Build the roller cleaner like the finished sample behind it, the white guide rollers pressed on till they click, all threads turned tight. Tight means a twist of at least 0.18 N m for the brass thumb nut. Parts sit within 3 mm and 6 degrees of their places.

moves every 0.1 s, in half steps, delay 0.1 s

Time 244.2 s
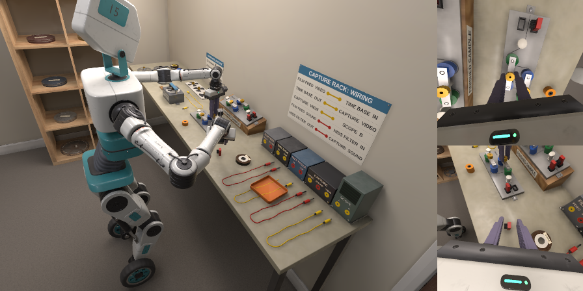C535 R518681521504575565600500494037e484636409 L508687601500600499413499451025e434631608

L500502500500604500500e497488505
L500502500500604500500
L500502500500606500500
L500502500500606500500
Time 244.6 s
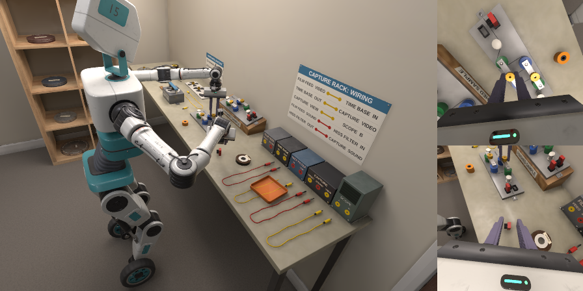C535 R518681521504575565600500494037e484636409 L508687601500600499404500527025e434629609

L498502500500606500500
L498502500500606500500
L498502500500606500500
L498502500498604500500e498494502
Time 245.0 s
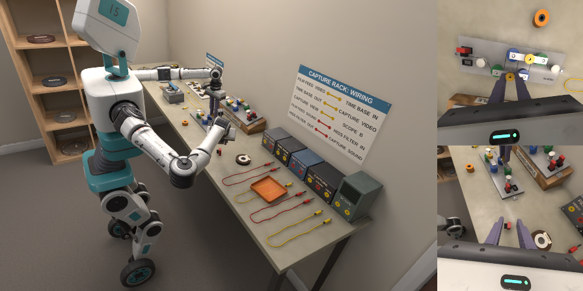C535 R518681521504575565600500494037e484636409 L508687601500600500443500582025e434629608

L498502500498604500500
L498502500500606500500
L498502500500606500500
L498502500498606500500
